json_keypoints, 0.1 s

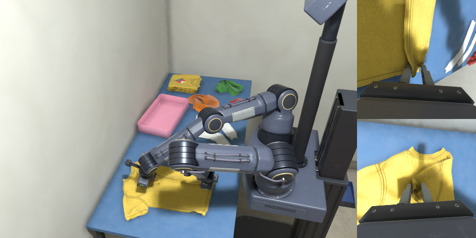R 624 113 29, 29 -29 -91, 0 -95 30, 25. L 326 23 27, 0 -57 -82, 0 -82 57, 26. Base. Camera 163 1032 1159, 23 -76 -60, -96 -27 -3
{"right": {"points": [589.0, 146.9, 138.2, 624.2, 134.3, 22.0, 624.1, 90.9, 35.6]}, "left": {"points": [326.5, 91.3, 126.0, 325.9, 4.1, 40.4, 326.0, 41.9, 14.2]}, "base": [0.0, 0.0, 0.000]}

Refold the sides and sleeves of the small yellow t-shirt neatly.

{"right": {"points": [583.2, 155.5, 160.5, 617.7, 145.9, 43.2, 617.7, 97.6, 58.0]}, "left": {"points": [325.7, 109.3, 144.2, 325.3, 21.3, 58.9, 325.4, 62.9, 30.7]}, "base": [0.0, 0.1, 0.000]}
